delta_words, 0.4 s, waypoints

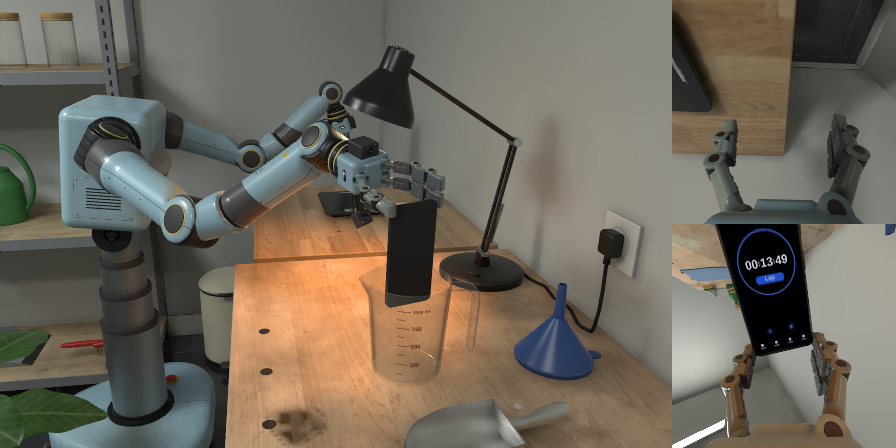R 106 220 736, 54 15 -82, 84 -13 53, 69. L 48 411 1822, 29 96 4, -14 0 99, 104. Camera 1361, 0 33 95, 100 0 0

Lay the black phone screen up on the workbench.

R left 2 up 6 tipaway 0 close 12 L up 6 tipright 1
